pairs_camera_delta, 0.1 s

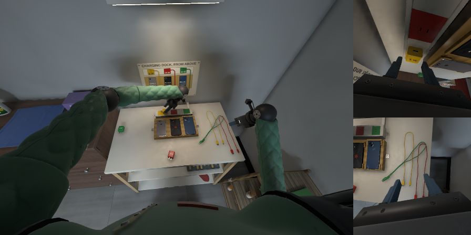R 356 29 770, -17 23 96, 93 -27 23, 60. L -88 -70 1016, -62 54 57, 8 77 -64, 52. Base. Head -6 50. Camera 1611, 0 -64 -77

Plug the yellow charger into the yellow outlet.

R: position x=+0 y=+0 z=+0 | L: position x=+0 y=+9 z=+10 rotation rx=+0.0 ry=+0.1 rz=+0.1 | base forward=+0 left=+0 turn_left=+0.0
